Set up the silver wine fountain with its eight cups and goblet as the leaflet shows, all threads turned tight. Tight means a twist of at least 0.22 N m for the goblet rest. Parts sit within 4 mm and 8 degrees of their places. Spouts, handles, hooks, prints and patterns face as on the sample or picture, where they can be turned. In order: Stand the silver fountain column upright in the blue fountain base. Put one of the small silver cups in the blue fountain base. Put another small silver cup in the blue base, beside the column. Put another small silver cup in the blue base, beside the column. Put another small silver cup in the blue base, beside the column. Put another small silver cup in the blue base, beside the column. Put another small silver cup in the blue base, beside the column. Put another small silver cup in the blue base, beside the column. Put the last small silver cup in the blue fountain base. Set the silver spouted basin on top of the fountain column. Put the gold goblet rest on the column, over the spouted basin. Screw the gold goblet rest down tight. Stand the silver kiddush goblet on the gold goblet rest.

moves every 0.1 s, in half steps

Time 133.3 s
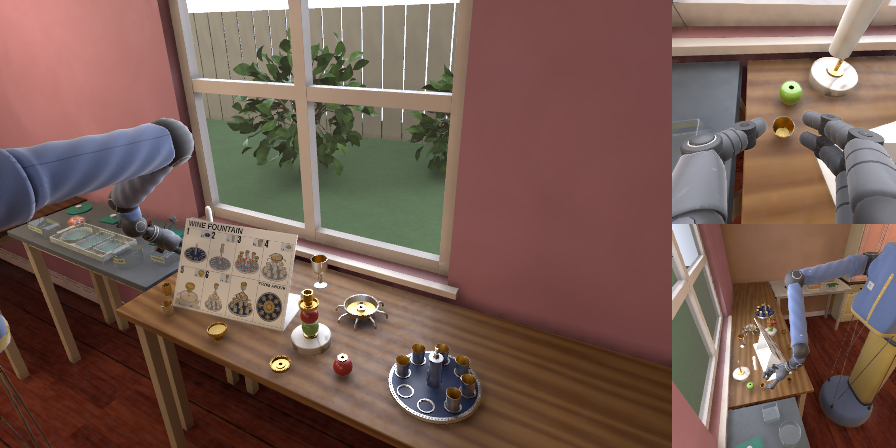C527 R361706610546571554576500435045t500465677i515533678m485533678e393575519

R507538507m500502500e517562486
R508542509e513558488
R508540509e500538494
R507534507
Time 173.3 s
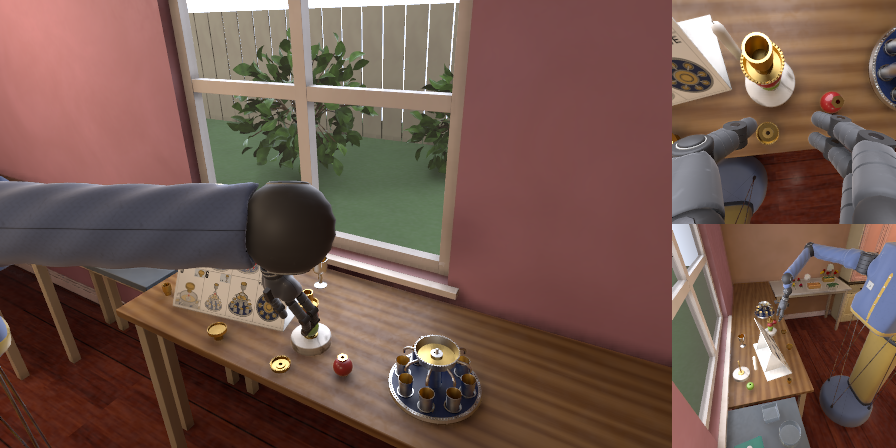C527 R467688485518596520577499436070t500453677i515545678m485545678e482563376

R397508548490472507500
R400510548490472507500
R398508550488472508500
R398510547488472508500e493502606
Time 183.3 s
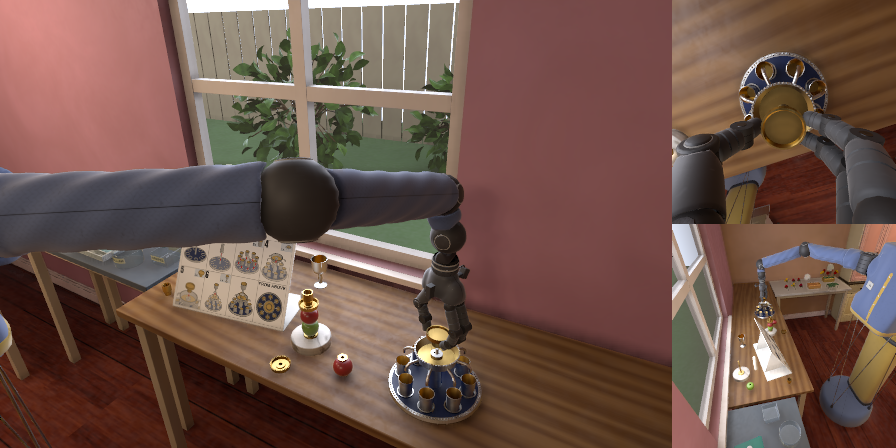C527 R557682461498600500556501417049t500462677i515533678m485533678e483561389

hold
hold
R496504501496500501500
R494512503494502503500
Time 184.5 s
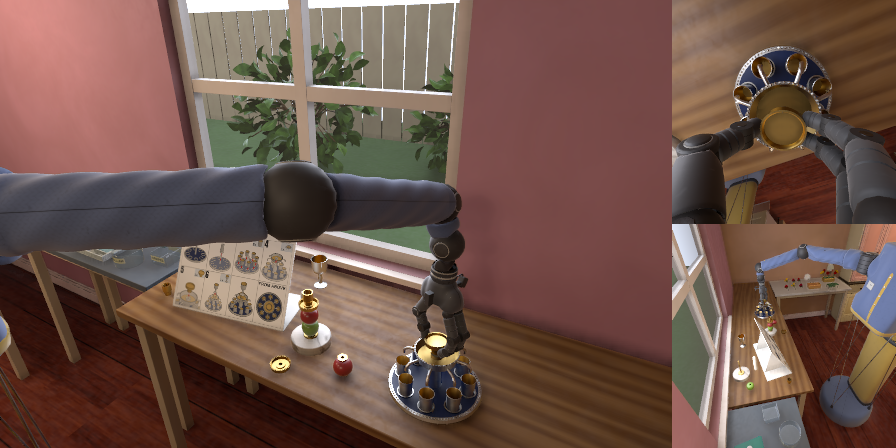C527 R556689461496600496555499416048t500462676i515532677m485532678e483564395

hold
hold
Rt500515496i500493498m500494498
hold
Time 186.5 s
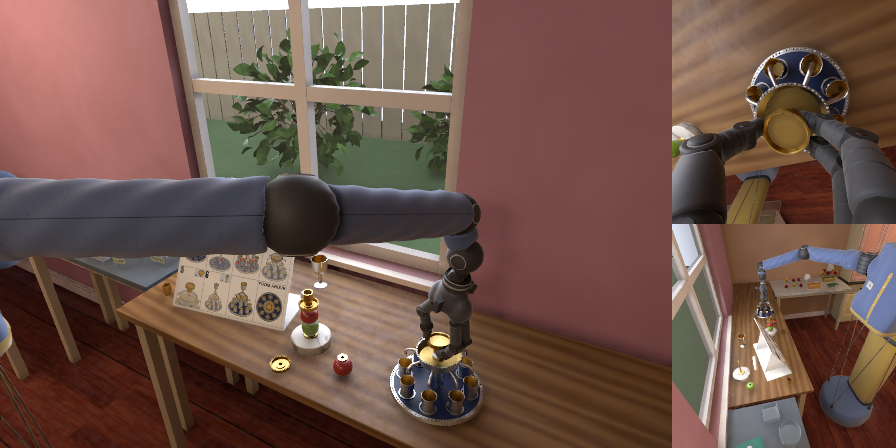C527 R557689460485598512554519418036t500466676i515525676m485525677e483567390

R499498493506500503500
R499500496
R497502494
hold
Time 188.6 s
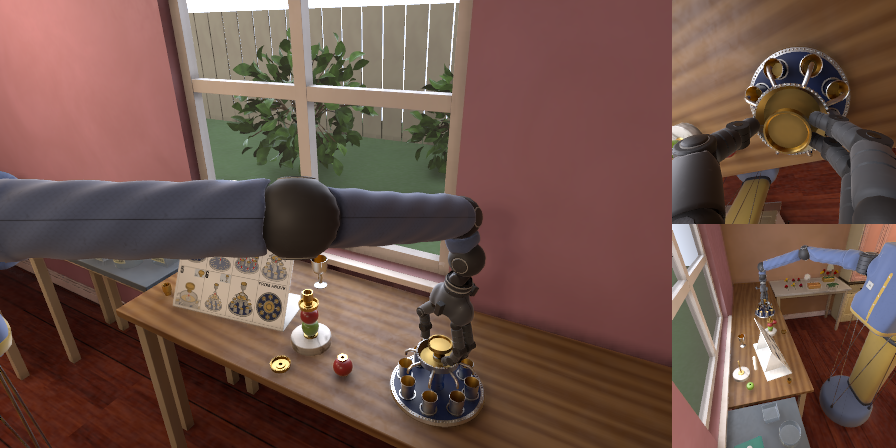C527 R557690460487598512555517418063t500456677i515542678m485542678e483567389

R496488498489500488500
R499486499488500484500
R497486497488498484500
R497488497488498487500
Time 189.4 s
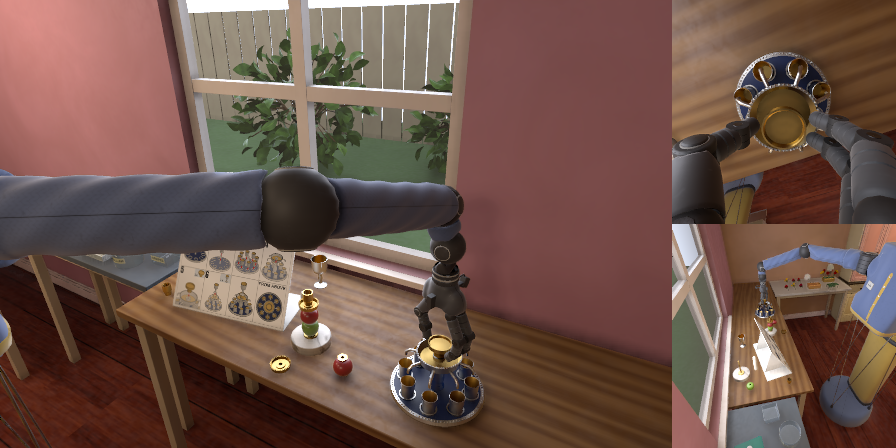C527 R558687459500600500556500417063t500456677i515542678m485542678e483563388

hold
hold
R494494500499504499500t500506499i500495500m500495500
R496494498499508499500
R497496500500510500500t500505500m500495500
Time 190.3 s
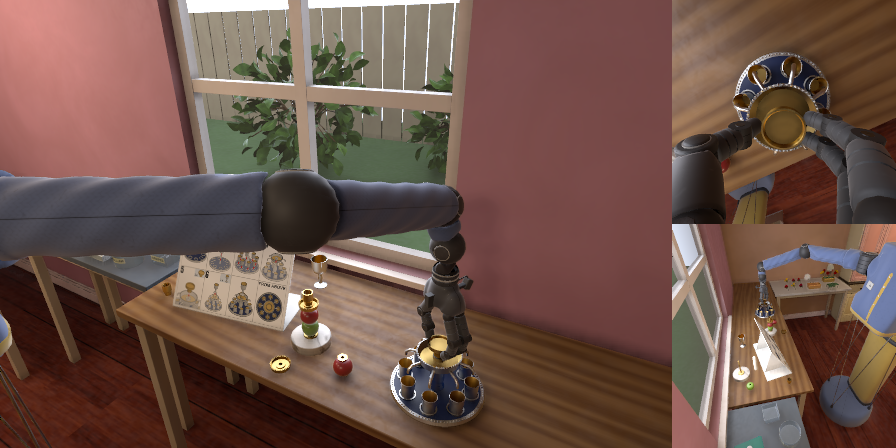C527 R558688459500600500542500409053t500459677i515535678m485535678e483564388

R494496500501552499500t500507499i500498500m500497499
R496496501501576499500t500513497i500493498m500493498
R496496501501594499500t500516496i500489497m500489497e501516516
R494496500500602500500t500514497m500488498
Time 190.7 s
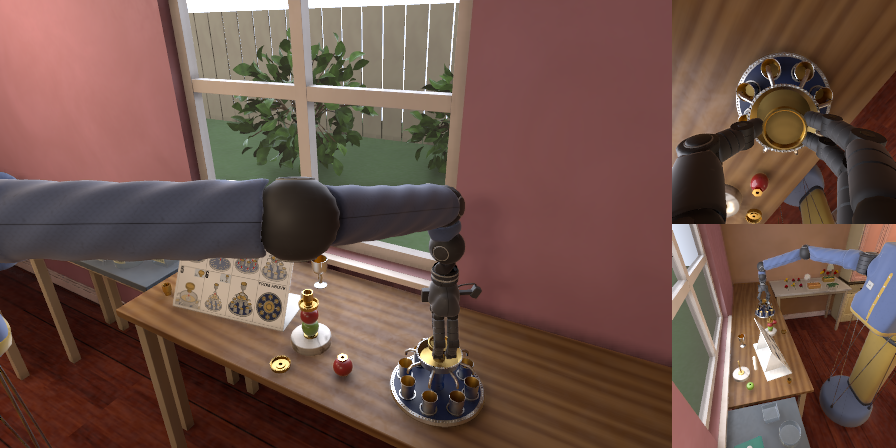C527 R558688459500600500486500401049t500463676i515535677m485535678e483566387

R494496500501602499500t500514497i500488498m500487498
R494496500501602499500
R494496500501604499500m500488497
R496498501501604499500
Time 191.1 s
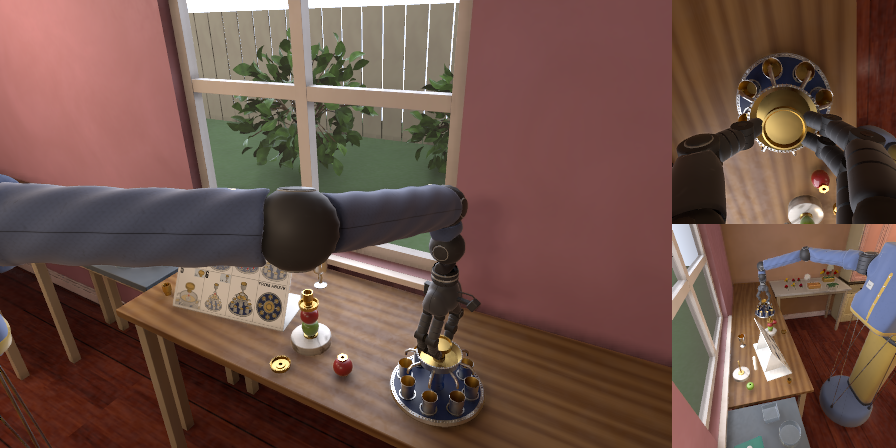C527 R558687459500600500423500437049t500463676i515534678m485534678e483570386

R494498503501604499500
R494498503501604499500
R496498504501602499500e497518514
R496498504501602499500
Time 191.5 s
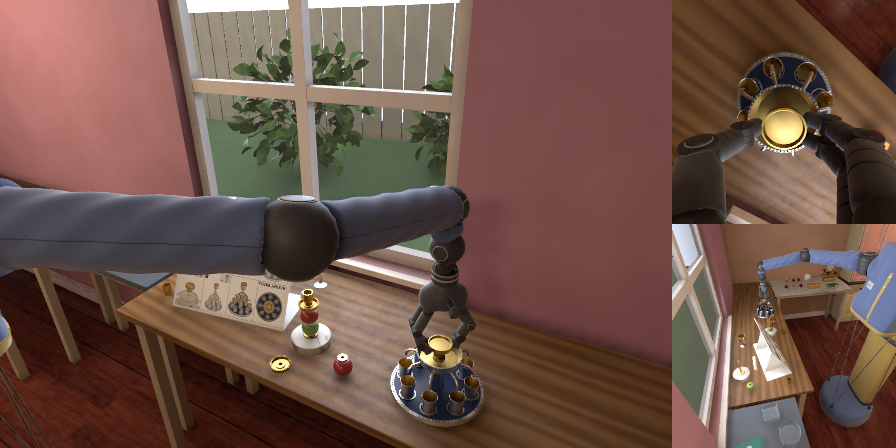C527 R558688459500600500400500506049t500462676i515534678m485533678e483573385

R496498504501604499500
R496498504501604499500
R497498503501602499500
R497498503501602499500e497516514
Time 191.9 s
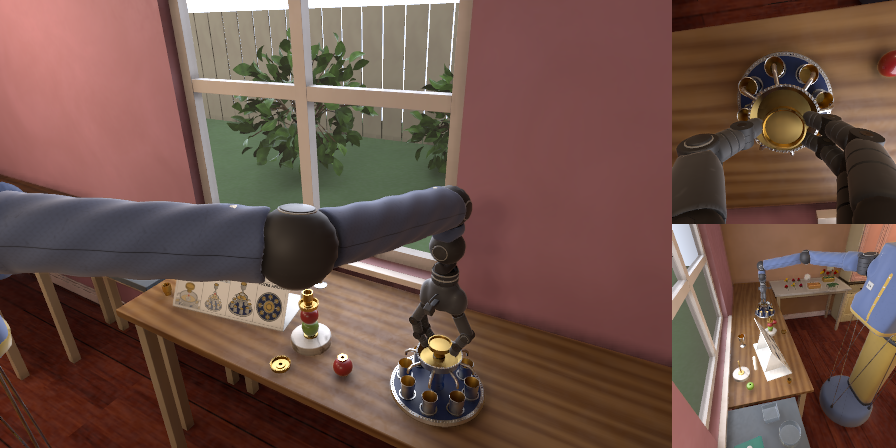C527 R558687459500600500431500572049t500462676i515533678m485533678e482577385

R497498503501604499500
R497498503500604497500
R497500503500602497500
R497500503501602499500
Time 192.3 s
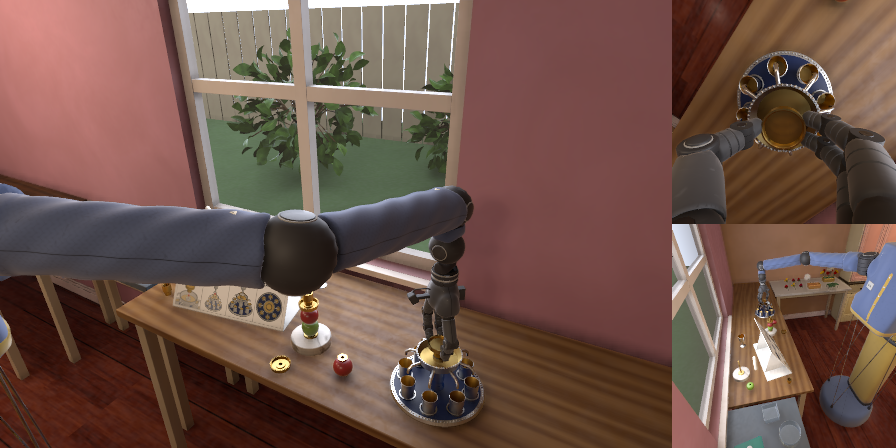C527 R558687459500600499498501600049t500462677i515533677m485533677e482579385

R496500501501604499500
R496500501501604499500e498514516
R496500501501604499500
R496500501501604499500
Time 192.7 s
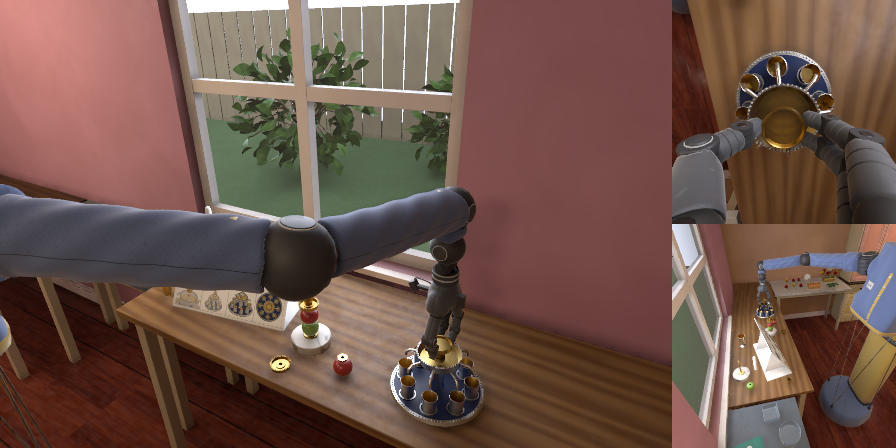C527 R558688459500600500567500574049t500462676i515533677m485533677e482581385

R494500500500602497500
R494500500500602497500
R494500500501602499500
R494500500501600499500e500514517
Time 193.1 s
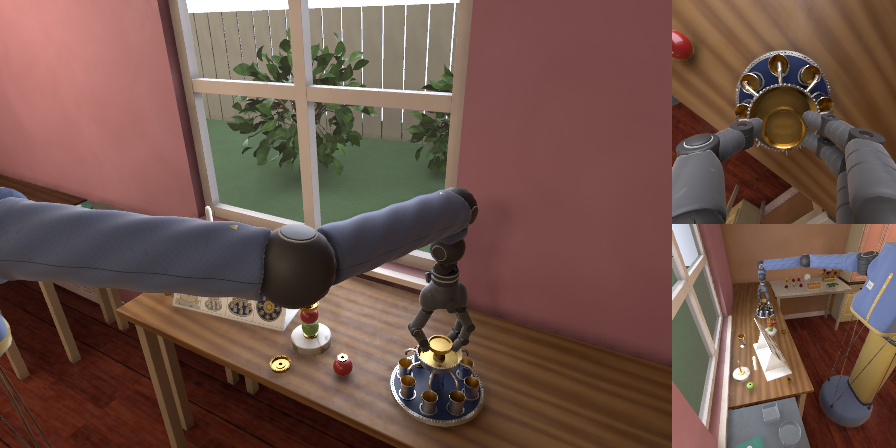C527 R558687459500600500598500518049t500462676i515533678m485533678e481585385

R494500500500588500500
R494500500500570500500
R494500500501546499500
R494500500501524499500
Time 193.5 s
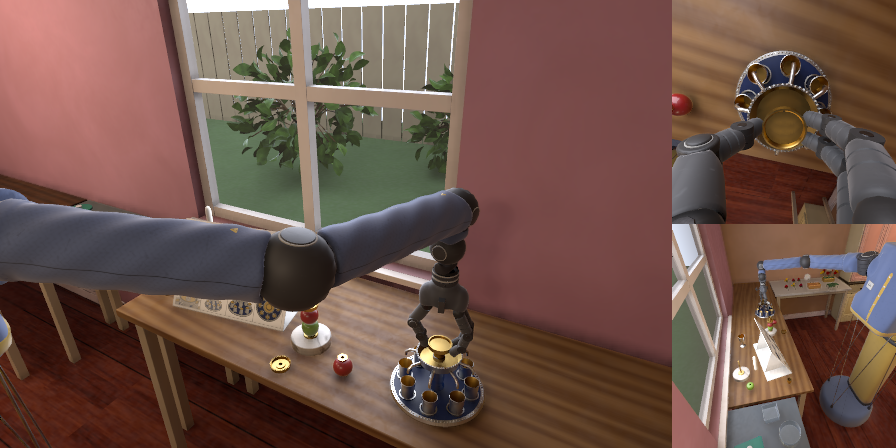C527 R558687459500600500594500465049t500463676i515534678m485534678e481586385

R494500500500510500500
hold
hold
R494500500500494500500t500510498i500492499m500492499
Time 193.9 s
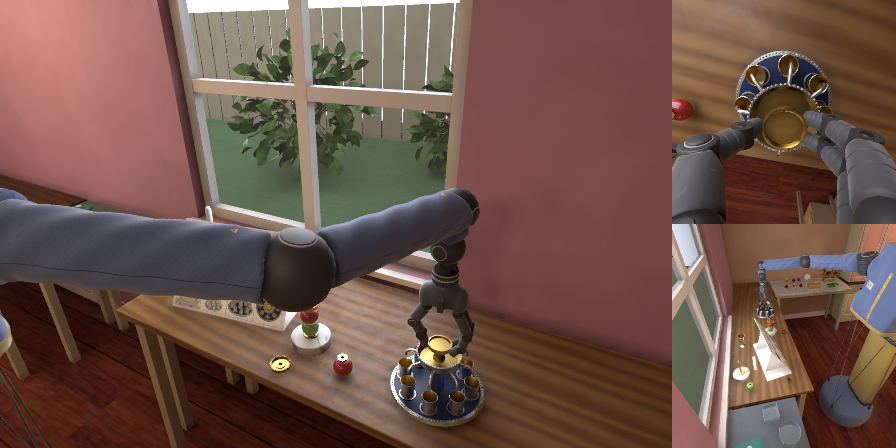C527 R558688459500600500593500463049t500463676i515534678m485534678e481586385

R494500500500490500500t500503500i500498500m500498500
R494500500500488500500t500499500i500501500m500501500
R494500500500486500500t500498500i500502500m500502500e501496516
R497500500500472500500t500496500i500503500m500503500e502484517
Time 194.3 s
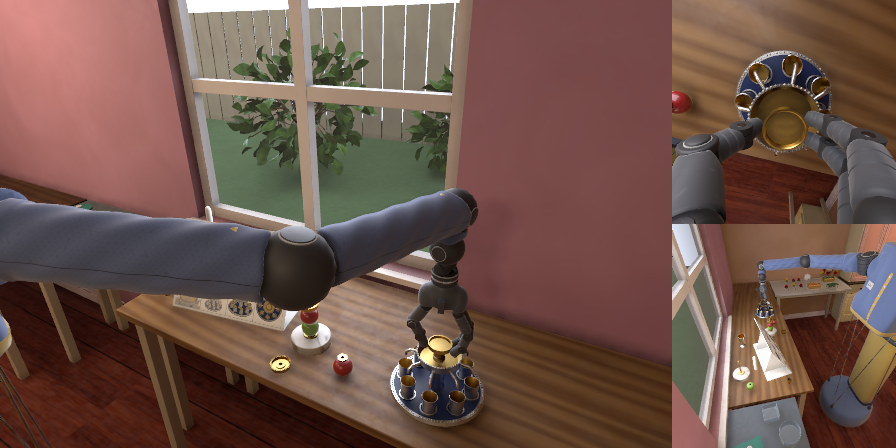C527 R558688459500600500596500471053t500461676i515537678m485537678e481585385

R497496500500454500500t500496500i500503500m500503500
R497494500500430500500
R496494498499410501500t500499500i500503500m500503500e500488517
R496494498499400501500
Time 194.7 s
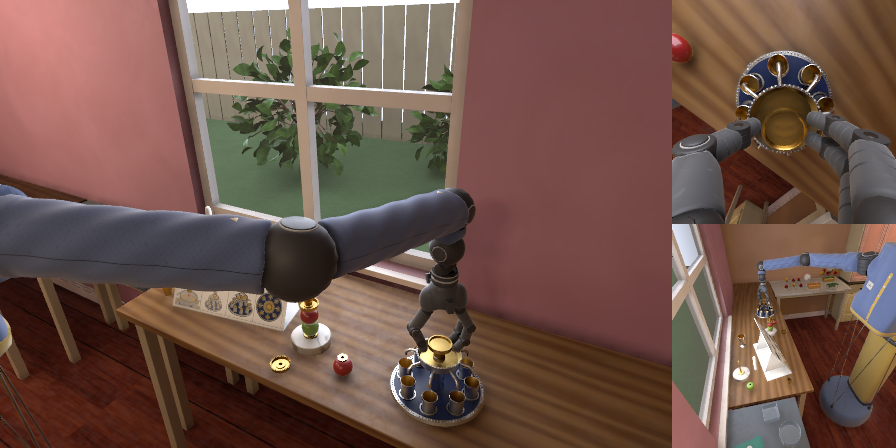C527 R558688459500600499597500525059t500458676i515540678m485540678e482582385

R497492500499398501500
R497494500500398500500
R497496500500398500500
R497496497499400501500
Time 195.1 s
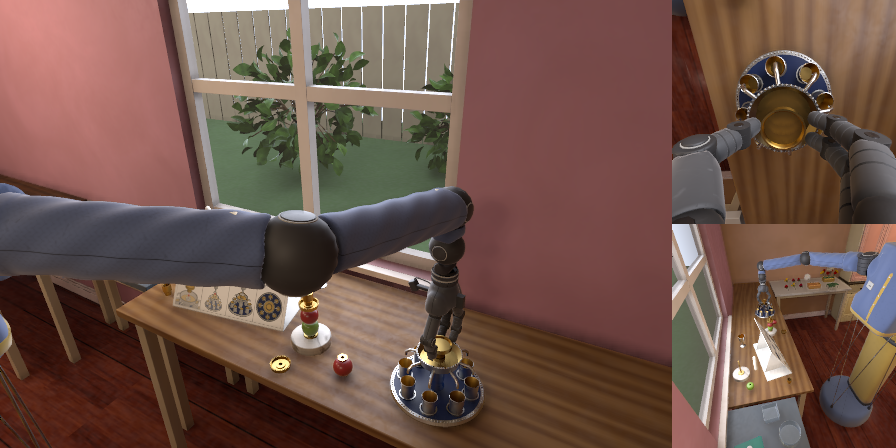C527 R558688459501600500562500578060t500458676i515540678m485541678e482579385

R497496500499400501500e502490526
R496494501499398501500
R496494501500398500500
R496494498500398500500
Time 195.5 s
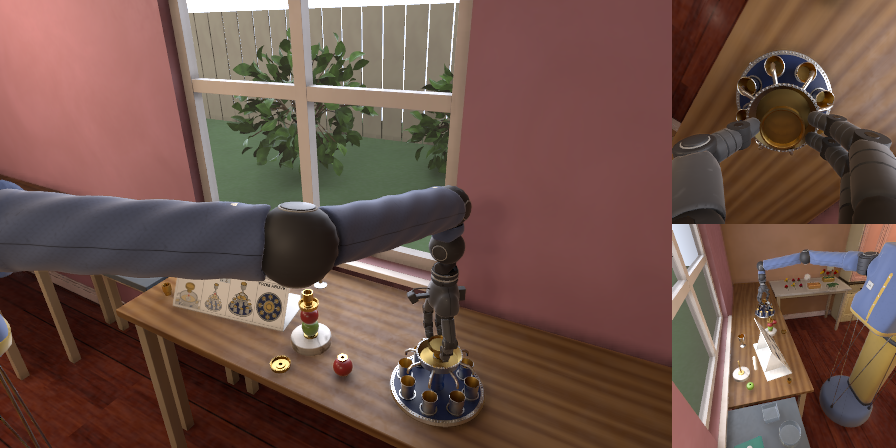C527 R558688459501600500485500599060t500458676i515540678m485541678e482576385

R496494498499400501500
R497496500499400501500e499492523
R497494503500398500500
R496494498500398500500
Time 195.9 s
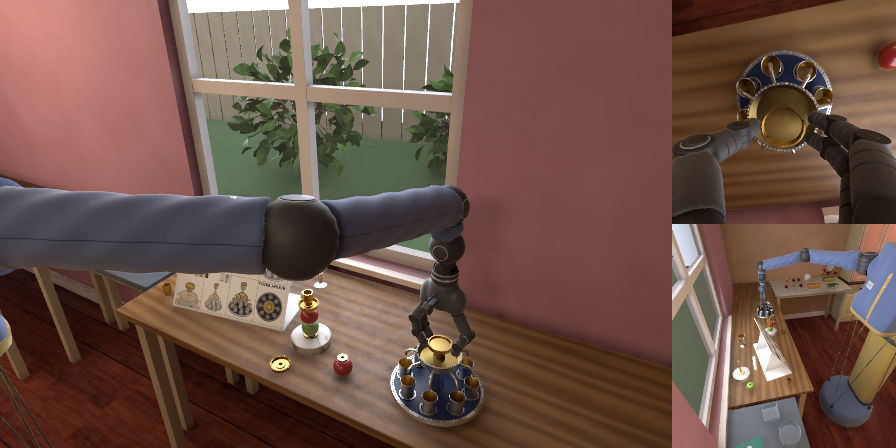C527 R558688459501600500422500563060t500458676i515540678m485541678e483573386

R496494498499398501500
R496496498499400501500e499490523
R496496501500398500500
R496494498500398500500
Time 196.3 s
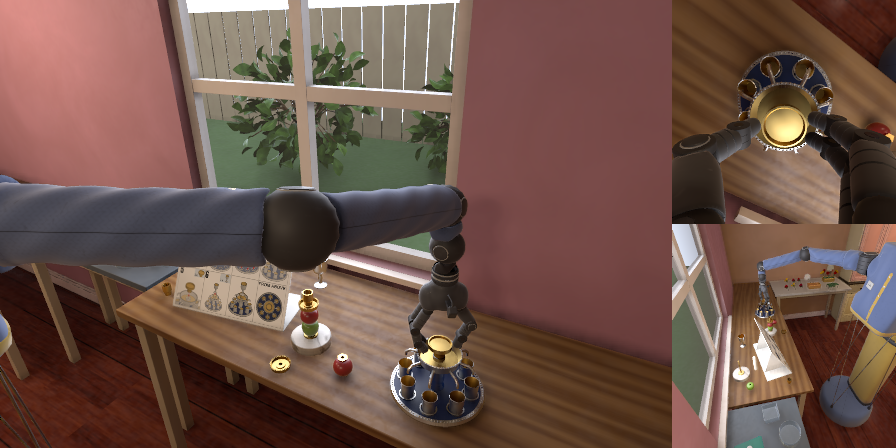C527 R558688459500600500400500494060t500458676i515540678m485541678e483570386

R494494497499398501500
R496494498499400501500e501488524
R497494497500400500500
R497494497500400500500
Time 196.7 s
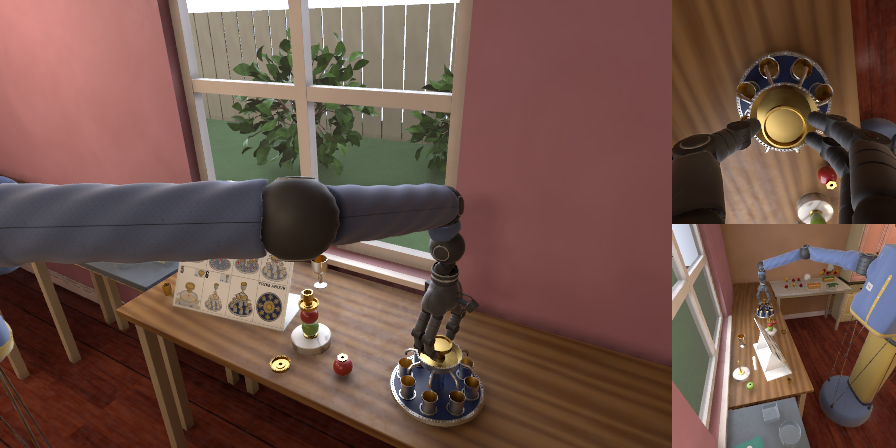C527 R558687459500600500430500429060t500458676i515540678m485541678e483566387

R497492497500400500500
R496496498497402500500
R496496498499406501500
R497494500500408500500
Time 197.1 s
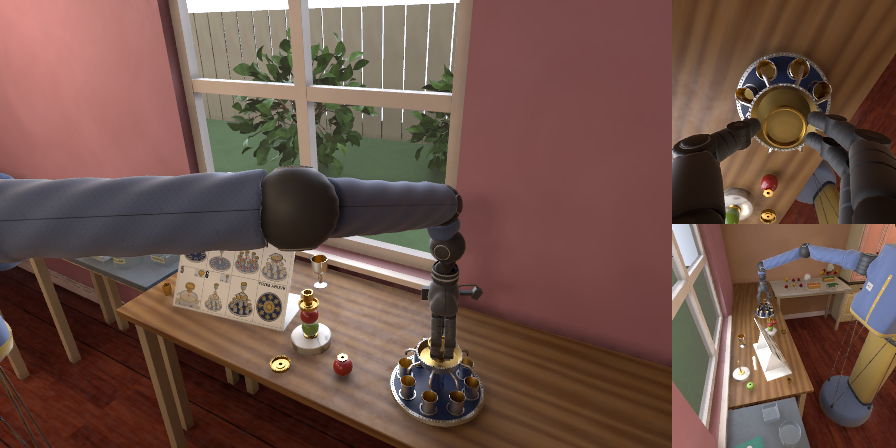C527 R558687459500600500492500400060t500458676i515540678m485541678e483563388

R497496497500404500500
R497494497499404501500
R497494500499418501500
R497494500500440500500
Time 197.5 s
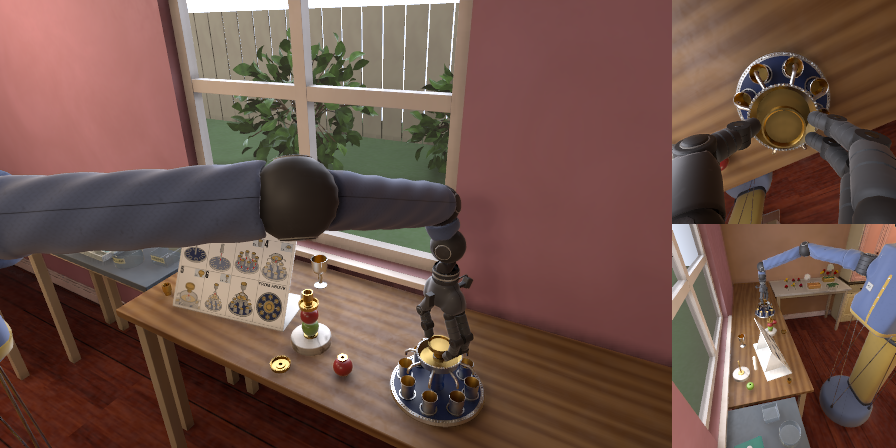C527 R558687459500600500548500412060t500458676i515540678m485541678e483560389

R496496498500466500500
R497496497500486500500
hold
hold
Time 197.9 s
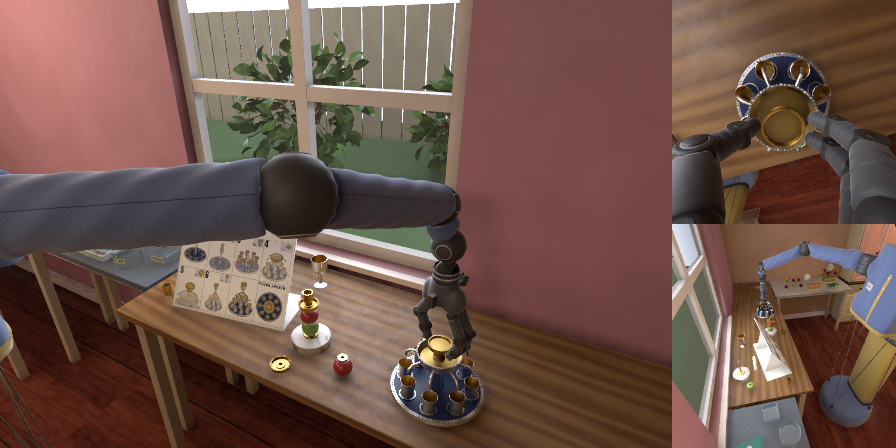C527 R558687459500600500561500421060t500458676i515540678m485541678e483559389

R496496498499504499500t500501500i500498500m500498500
R496496498499508499500t500505500i500495500m500495500
R496496498500510500500
R496496498500512500500t500505500i500495500m500495500
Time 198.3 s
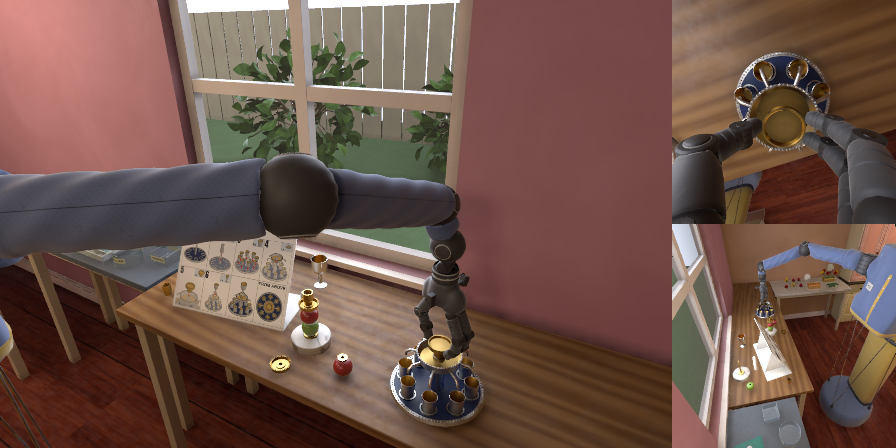C527 R558687459500600500557500418053t500461677i515536678m485537678e483559389

R496496498501514499500t500499500i500495500m500495500
R496496498501518499500i500495500m500495500
R496496498500534500500t500503500i500499500m500498500
R496496501500552500500t500511498i500496499m500496499
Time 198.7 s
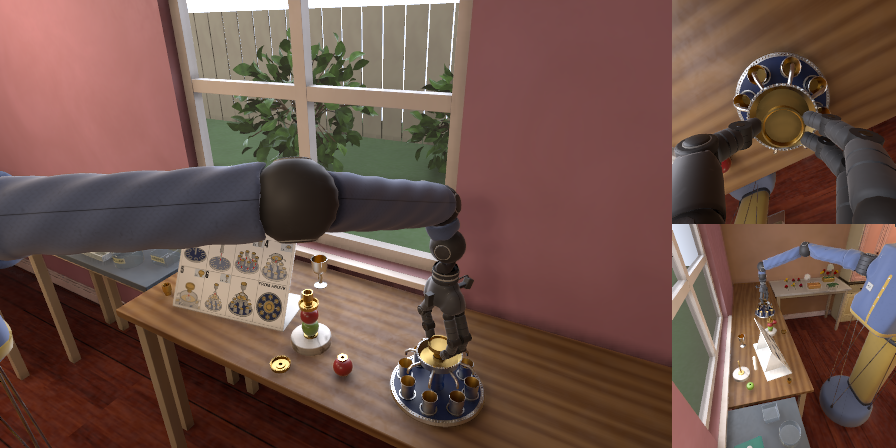C527 R558687459500600500539500408051t500461677i515534678m485534678e483561388

R496498501501576499500t500517497i500492498m500492498
R496498498501594499500t500516496i500489497m500489497
R496496498501602499500t500516496i500488497m500488497
R494498500501604499500
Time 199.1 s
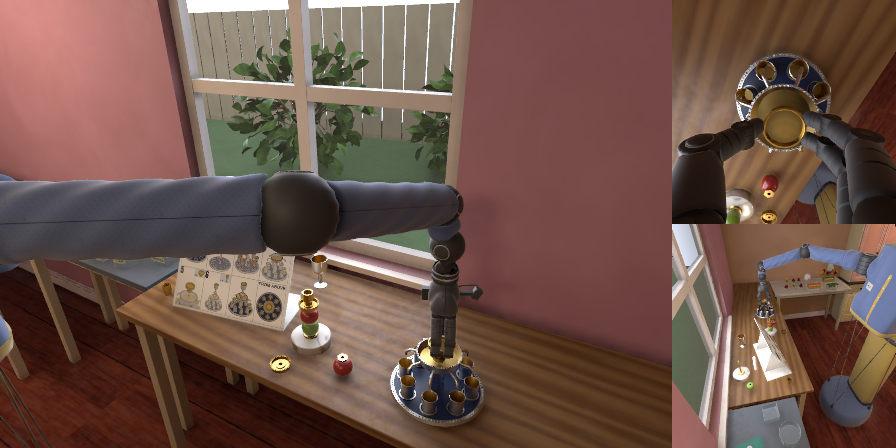C527 R558687459500600500474500403048t500463676i515534678m485534678e483565387

R494496500501604499500e503522511
R494498500501604499500
R496498501501602499500
R496498501501602499500
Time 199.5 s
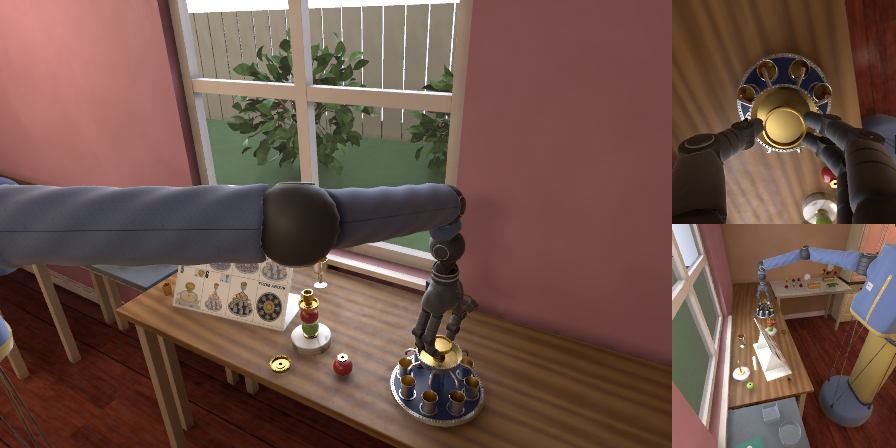C527 R558687459500600500415500447048t500463676i515534678m485534678e483568386

R494498503501604499500
R494498503501604499500e500520514
R494498503501604499500
R496498504501604499500
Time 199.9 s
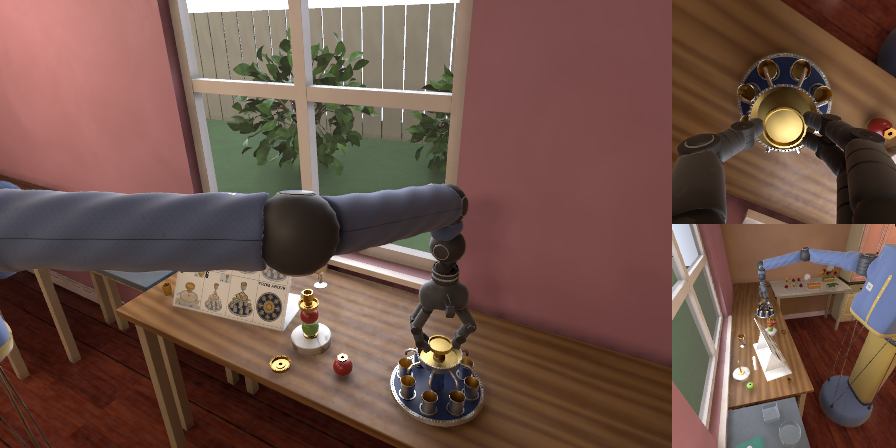C527 R558687459500600499402500520048t500463676i515533678m485533678e483571386

R496498504503602497500
R497498503503602497500
R497498503501604499500e498516516
R497498503500604497500
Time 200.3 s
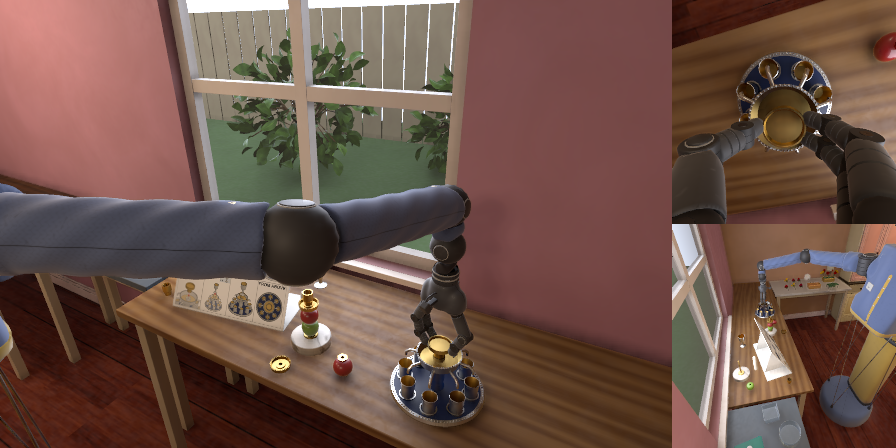C527 R558687459500600500442500581048t500463677i515533678m485533678e483575385

R496498504500602497500
R497498503501602499500
R497500503501604499500
R497498503500604497500
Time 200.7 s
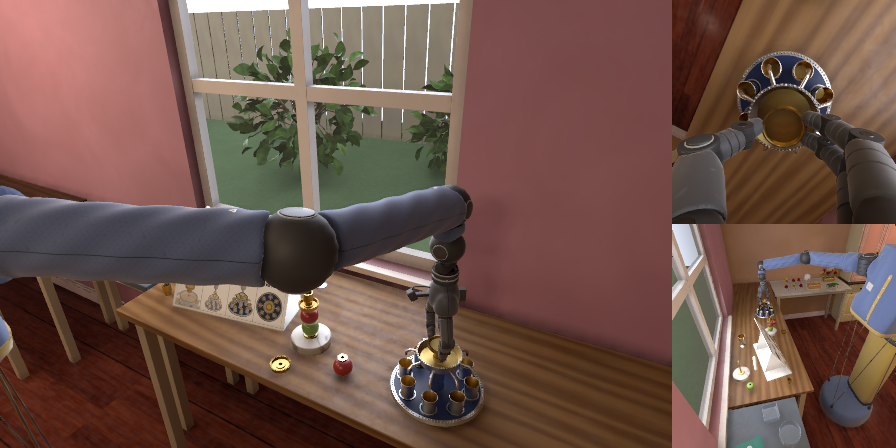C527 R558687459500600500513500599048t500462677i515533677m485533678e482578385

R497498503499604499500e497514520
R497500503500604500500
R496498501501602499500
R496498501501602499500
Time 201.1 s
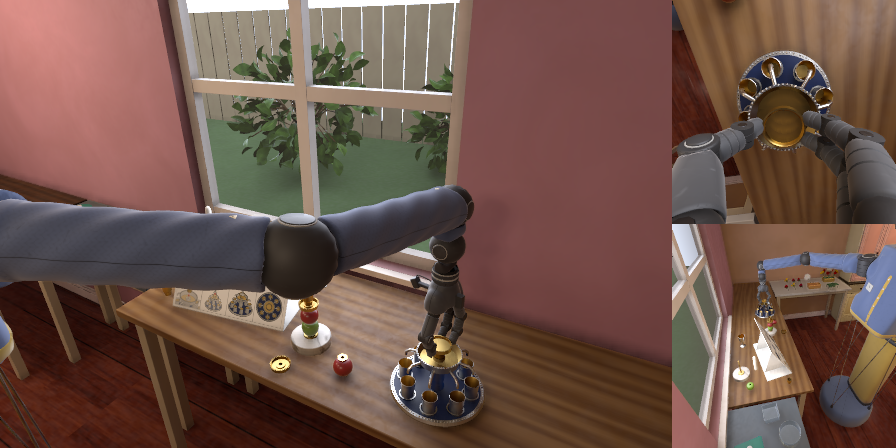C527 R558687459500600500577500564048t500462677i515533677m485533678e482580385

R497500500501604499500
R496500501501602499500e499516520
R494500500500600500500
R496500501500588500500e499504523
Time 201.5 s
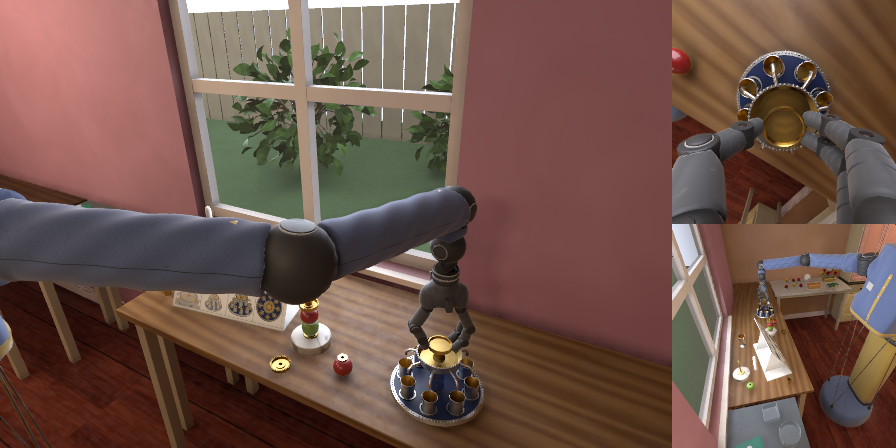C527 R558687459500600500600500497048t500463676i515533677m485534678e482582385

R496498501500570497500e501496513
R494498500500546497500
R494498500500524500500
hold
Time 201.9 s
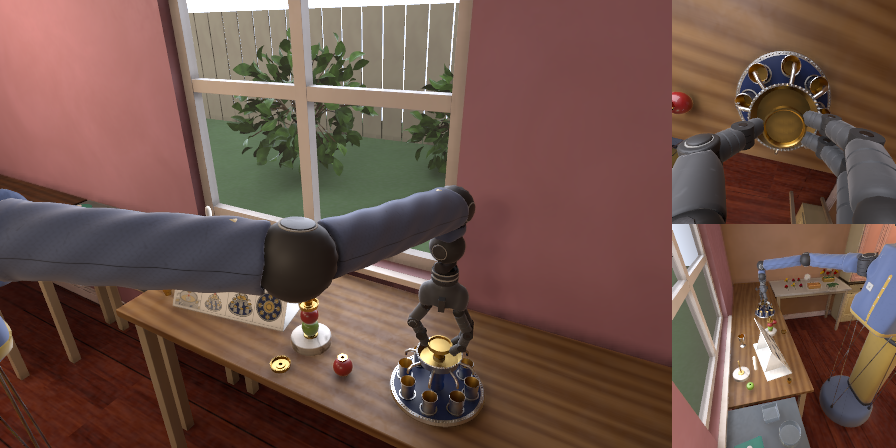C527 R558687459500600500595500468048t500463676i515534678m485534678e482582385

R496498501500502500500
hold
hold
R496498498500494500500t500511498i500492499m500492499
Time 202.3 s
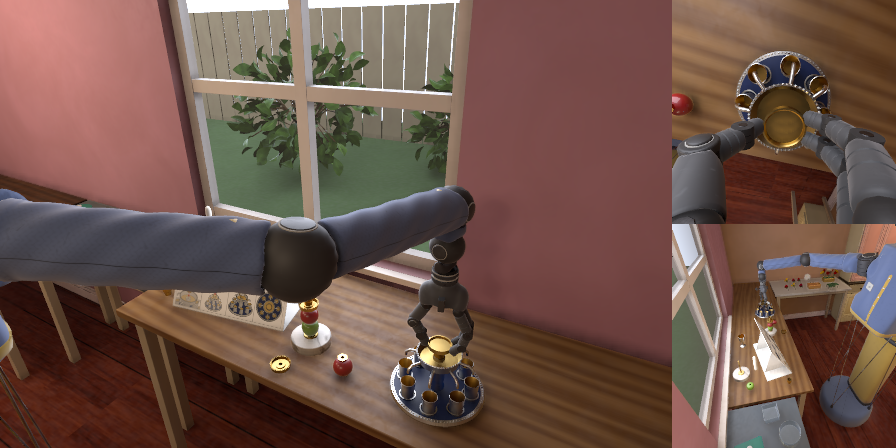C527 R558687459500600500594500467048t500463676i515534678m485534678e482582385

R496498498500490500500t500503500i500498500m500498500
R496498498500488500500t500499500i500501500m500501500
R497498500500486500500t500498500i500502500m500502500
R497498500500472500500t500497500i500503500m500503500
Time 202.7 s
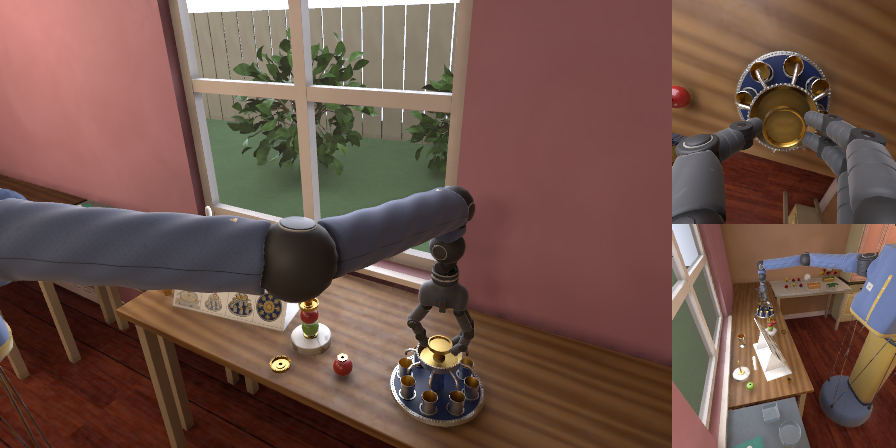C527 R558687459500600500597500474052t500461677i515535678m485536678e482581384

R496498501500454500500t500496500i500504500m500504500e504490521
R496496498499432501500e502478523
R497494500500414500500i500503500m500503500
R497494500500404500500i500502500m500502500
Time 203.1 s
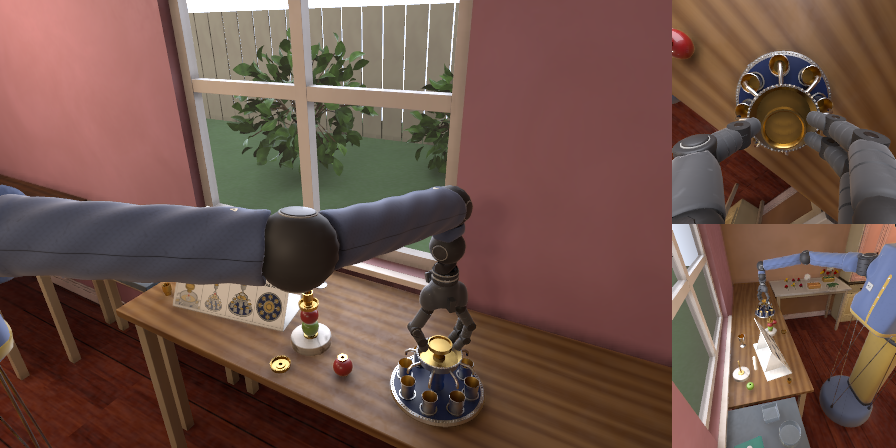C527 R558687459500600500596500528059t500458677i515539678m485540678e482578385

R496494498499400501500
R497496500499398501500i500501500m500501500e502490526
R497496500499398501500i500501500
R497494500500398500500
